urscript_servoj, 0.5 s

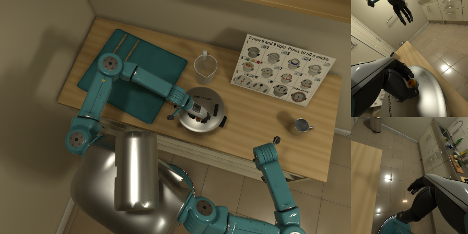R joints 56 75 -52 127 78 -115 163, 330 -382 237, 14 27 -95, -41 -86 -30, 66, tips 15 7 124, 21 88 125, 4 88 125. L joints 96 21 -110 104 78 -35 15, 404 -39 187, 1 1 -100, -26 96 1, 29, tips 15 -25 124, 24 -69 125, 6 -69 125. Torso joints 418. Base. Camera 60 -190 1395, 23 19 -95, 51 -86 -5
servoj([0.9851, 1.3172, -0.9099, 2.2243, 1.3665, -2.0148, 2.8392]) # right
rq_move(79) # right
set_thumb([0.015, 0.007, 0.124]) # right
set_index([0.021, 0.088, 0.125]) # right
set_middle([0.004, 0.088, 0.125]) # right
servoj([1.6798, 0.3628, -1.9183, 1.8225, 1.3664, -0.6142, 0.2584]) # left
rq_move(178) # left
set_thumb([0.015, -0.025, 0.124]) # left
set_index([0.024, -0.069, 0.125]) # left
set_middle([0.006, -0.069, 0.125]) # left
set_torso([0.418])
set_base([0.000, 0.000, 0.0000])

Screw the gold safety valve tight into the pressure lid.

servoj([0.9857, 1.3184, -0.9092, 2.2247, 1.3669, -2.0145, 2.8386]) # right
rq_move(80) # right
set_thumb([0.014, 0.006, 0.124]) # right
set_index([0.021, 0.087, 0.125]) # right
servoj([1.5672, 0.2652, -1.8065, 1.9835, 0.7568, -1.2186, 1.4440]) # left
rq_move(177) # left
set_middle([0.007, -0.069, 0.126]) # left
set_base([0.000, 0.000, 0.0004])
